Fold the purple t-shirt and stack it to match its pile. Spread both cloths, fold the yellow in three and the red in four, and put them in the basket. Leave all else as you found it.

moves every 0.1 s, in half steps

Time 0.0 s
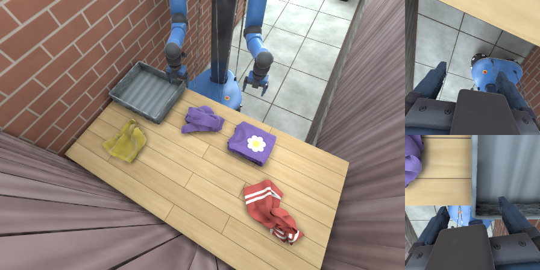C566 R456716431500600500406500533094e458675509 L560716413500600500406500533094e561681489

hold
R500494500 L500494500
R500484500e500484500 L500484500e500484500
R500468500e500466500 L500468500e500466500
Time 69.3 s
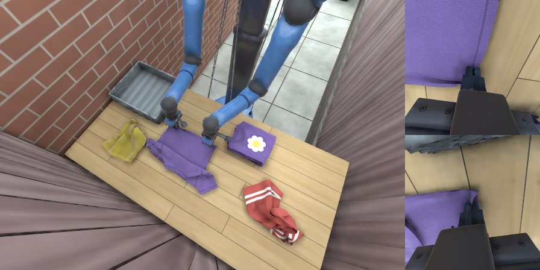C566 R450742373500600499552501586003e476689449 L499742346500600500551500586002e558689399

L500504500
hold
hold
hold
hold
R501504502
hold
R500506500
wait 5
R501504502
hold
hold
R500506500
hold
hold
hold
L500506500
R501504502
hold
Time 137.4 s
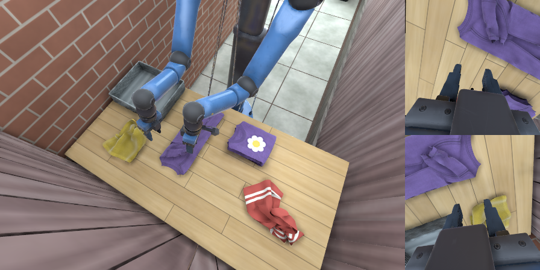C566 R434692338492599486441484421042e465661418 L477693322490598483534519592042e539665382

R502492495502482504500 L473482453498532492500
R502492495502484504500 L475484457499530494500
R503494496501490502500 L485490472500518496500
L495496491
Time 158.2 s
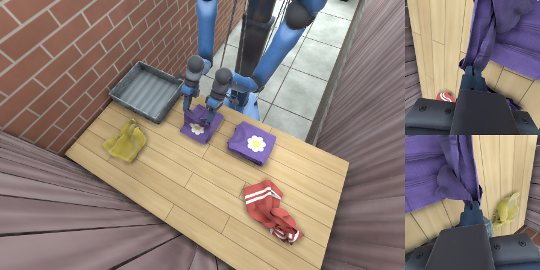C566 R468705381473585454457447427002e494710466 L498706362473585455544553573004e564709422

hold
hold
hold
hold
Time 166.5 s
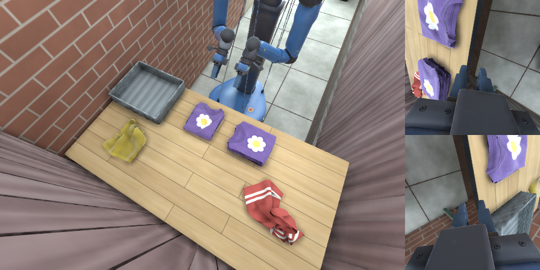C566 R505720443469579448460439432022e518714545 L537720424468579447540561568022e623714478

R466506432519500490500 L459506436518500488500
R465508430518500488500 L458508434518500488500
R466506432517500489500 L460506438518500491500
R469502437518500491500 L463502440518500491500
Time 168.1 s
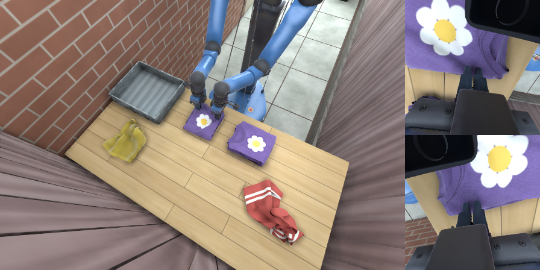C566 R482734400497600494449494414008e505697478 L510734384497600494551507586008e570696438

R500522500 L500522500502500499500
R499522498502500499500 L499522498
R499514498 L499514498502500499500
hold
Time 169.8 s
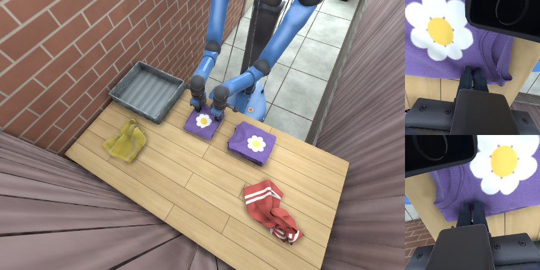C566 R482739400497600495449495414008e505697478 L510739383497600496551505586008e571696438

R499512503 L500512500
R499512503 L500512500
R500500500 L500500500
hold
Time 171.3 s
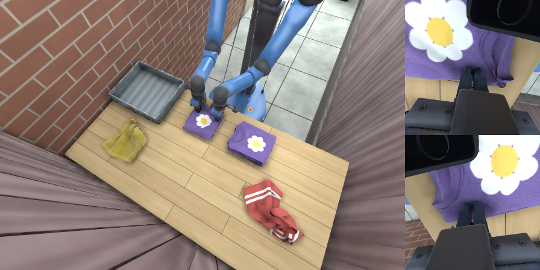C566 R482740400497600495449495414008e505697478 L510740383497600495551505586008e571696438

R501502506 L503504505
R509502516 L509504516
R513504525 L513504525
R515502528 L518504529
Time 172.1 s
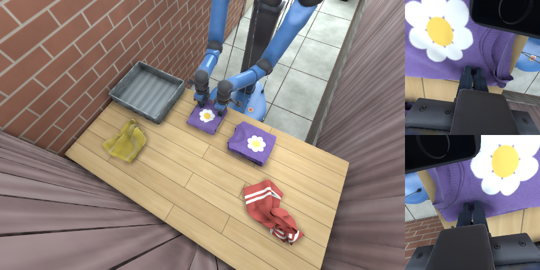C566 R488740409497600495449494414008e508703486 L516740393497600495551506586008e576702445

R515504528 L518506529
R518504529 L516506530
R518504529 L518506529
R516504530 L518506529
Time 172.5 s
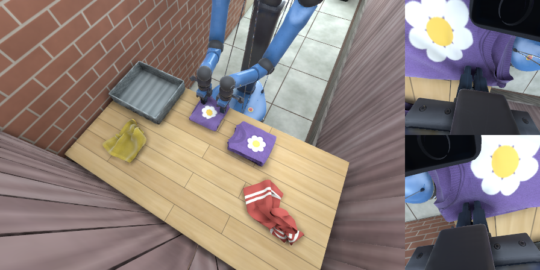C566 R491740415497600495449494414008e510706491 L519740399497600495551506586008e580705449

R515504528 L518506529
R517504527 L518506529
R515504524 L516506525
R508504514
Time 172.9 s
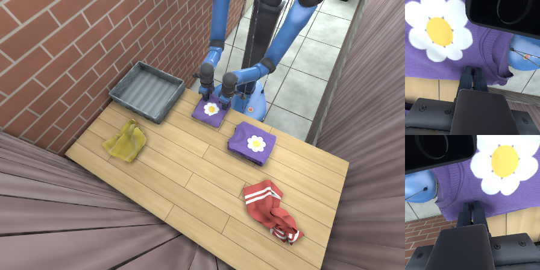C566 R494740420497600495449494414008e512708496 L522740403497600495551506586008e584707453

L503506505
hold
R501504502
hold
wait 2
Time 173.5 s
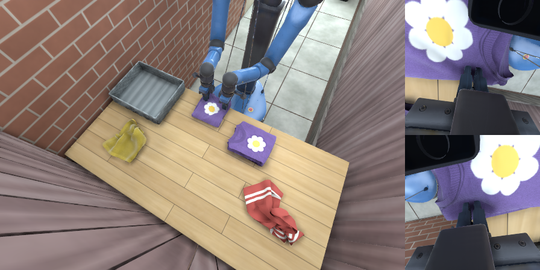C566 R494740420497600495449494414008e512708497 L522740404497600495551506586008e584708453

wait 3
R502504504 L502506504
R505504509 L504504507
R508504514503500501500 L506504511
R509504516 L507504510501498497500
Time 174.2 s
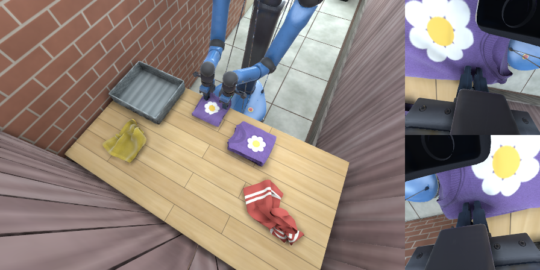C566 R495740422497600496449495414008e513709498 L523740405497600495551506586008e584708454

R508504514502500499500 L507504510
L504504507502500499500
hold
hold
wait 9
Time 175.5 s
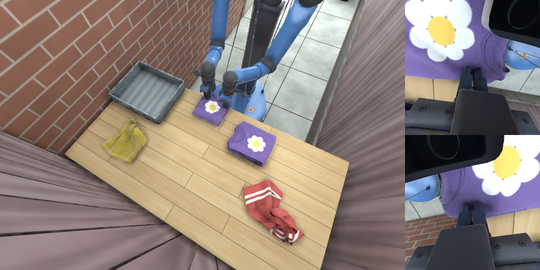C566 R496740423497600496449495414008e513709499 L523740406498600496550505586008e585708454

R501484502491500505500 L502484499491500505500
R499464503482500512500 L504464498482500512500
R499454503476500515500 L504454500476502515500
R503456505475498513540 L506454503475502513540
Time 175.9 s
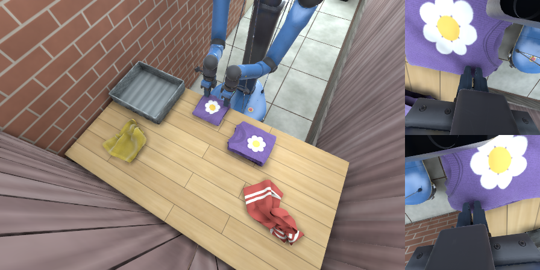C566 R496734424490598484450482415008e515711504 L524734406491598485550518585008e588710457

R509472516474498514540 L509470513474500514540
R513486525473500517540 L515488524471500518540
R516492530471500518540 L520494532471500518540
R517492532468500517540 L523492533470500516540
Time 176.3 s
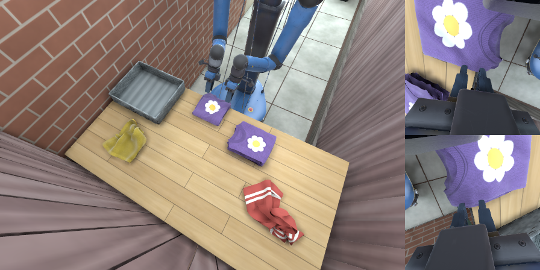C566 R498730428479591465454459421031e518714519 L527730410479591464546541578028e600714468

R515492533470500516529 L523490533470500516532
R515492533471500518500 L520492532471500518500
R517492532471500518500 L520492532471500518500
R516494530470500516500 L521494530470500516500
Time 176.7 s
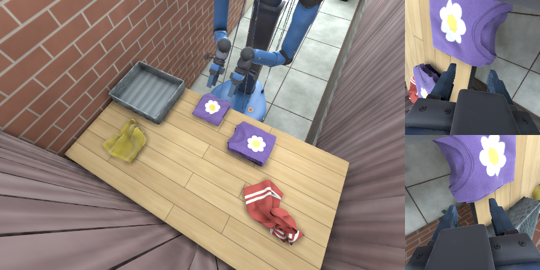C566 R502728436467577445461436433060e519714541 L532728418468577445539564566060e619715477

R511506521472500515500 L513506520470500516500
R507522512472500515500 L507522512473500517500
R502530508473500517500 L504530507475500516500
R504530507475500516500 L506530506474500514500
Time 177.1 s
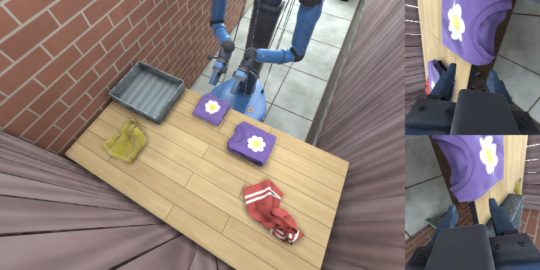C566 R504731439458559431470419449060e514711557 L534731421459559431530581551060e634712480

R504528507474500514500 L507528508474500514500
R505528509474500514500 L505528509475500516500
R506528511474500514500 L505528509475500516500
R504526507473500517500 L504528507472500515500
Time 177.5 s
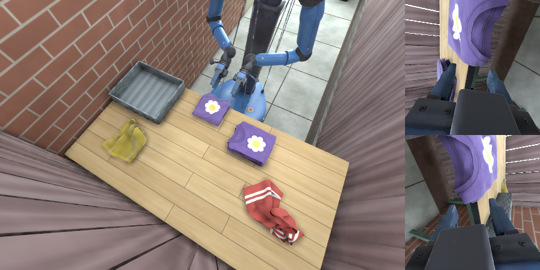C566 R505737441453539421480408466060e509708563 L535737423453539421520592534060e642710478

R497522495471500518500 L497524495470500516500
R493518483472500515500 L490518485473500517500
R494510485482500509500 L492508489483500511500
R499502494493500504500
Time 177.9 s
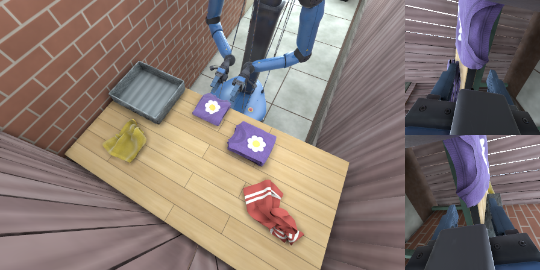C566 R504742439450519416491402484060e508709561 L534742421450519415510598516060e640710477

R500498500
L500500500500500500500
hold
R499500498500500500530 L499500498500500500530
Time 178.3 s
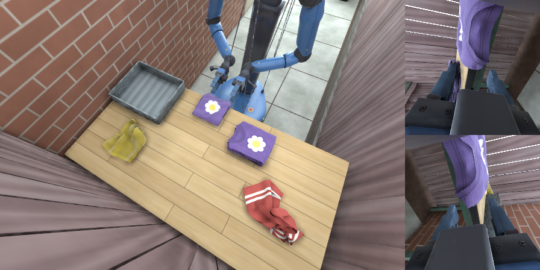C566 R504741439450518416491402484060e508709561 L534742421450518415509598515060e640710477

R495504491 L495502491
R492506486 L491504484
R491506482 L491506482
R491506480 L489508483
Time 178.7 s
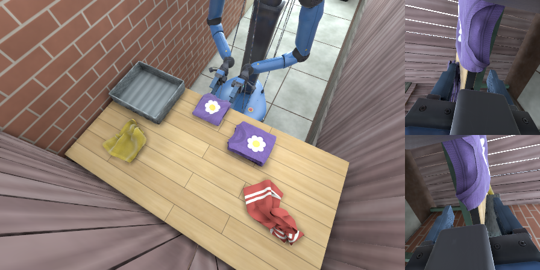C566 R503743436450518415491402485082e510709559 L532742418450518415509598516060e638711478

R491506480 L489508483
R491506482 L488506482
R488502477 L488502477
R485500472 L485500472
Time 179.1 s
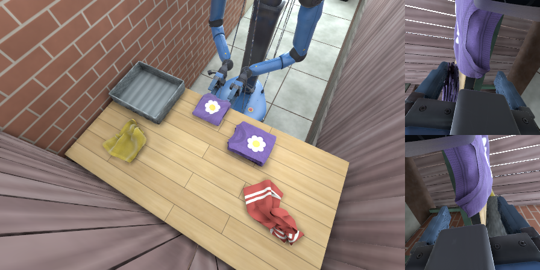C566 R500744431450518415491402485090e513711556 L529744414450518415509598515090e634712479

R482500471 L482498471
R482500471 L482500471
R484500470 L482500471
R485496472 L486498474
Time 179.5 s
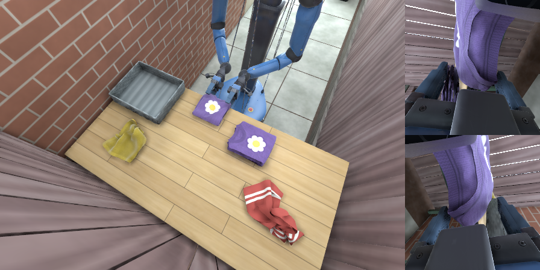C566 R497744426450518416491402485090e517712551 L526744408450518415509598515090e629713480

R492488486 L492488486
R500482500 L500482500
R507480512 L507480512
R509482518 L509482518
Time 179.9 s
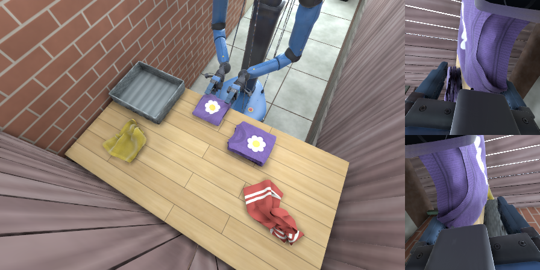C566 R496741424450518415491402484090e517712551 L525741407450518415509598516090e629713480

R507490512 L507490512
hold
hold
hold
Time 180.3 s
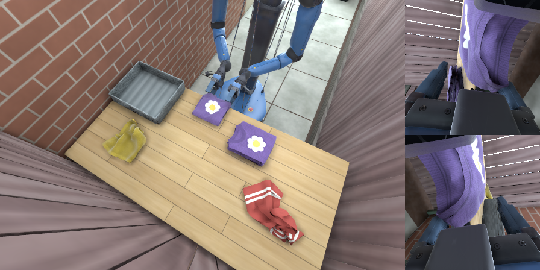C566 R497739425450518416491402484090e516712553 L526739408450518415509598516090e630713480

hold
L500498500
hold
R500500500500500500475 L500500500500500500475
L500500500
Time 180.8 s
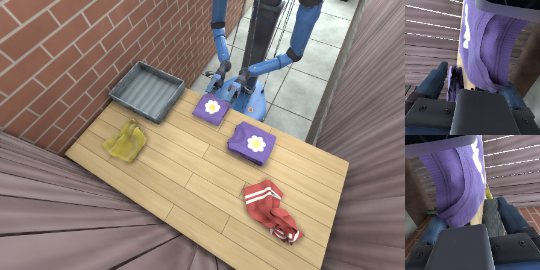C566 R497739425450518416491402484090e516712553 L526739408450518415509598516090e630713480

R497498499
L499498498
R498500501
R498500501
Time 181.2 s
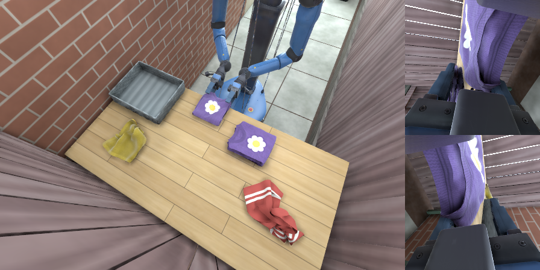C566 R496739425450518415491402484065e516712553 L526739408450518415509598516065e630713480

hold
hold
R500500500500500500475 L500500500500500500475
hold
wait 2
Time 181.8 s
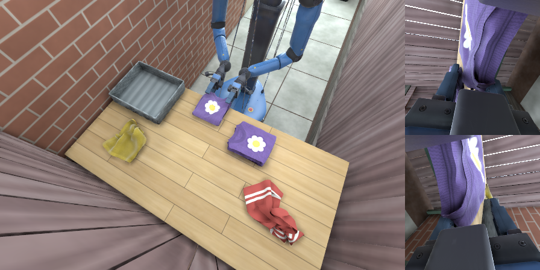C566 R496739425450518415491402484062e517712553 L526739408450518415509598516042e630713480

hold
hold
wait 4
R501498502500500500480 L500498500500500500490
L501498502500500500490
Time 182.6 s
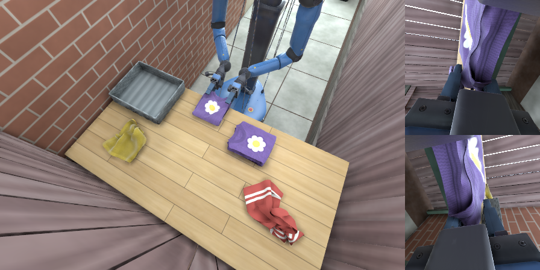C566 R496739425450518415491402484040e517712553 L526739408450518415509598516040e630713480

L501498502500500500490
hold
hold
L500500500500500500490
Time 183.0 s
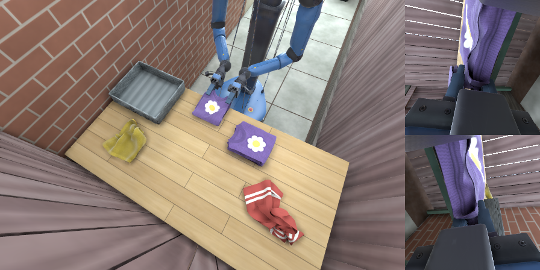C566 R496739426450518415491402484020e516712553 L526739408450518415509598516030e630713480

hold
hold
hold
hold
hold
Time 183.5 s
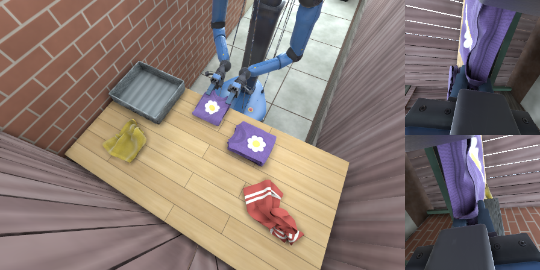C566 R496739426450518415491402484020e516712553 L526739408450518415509598516020e630713480

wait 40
R500498500
R500498500500500500490 L500498500500500500490
R500498500500500500490 L500498500500500500490
R500498500500500500490 L500498500500500500490
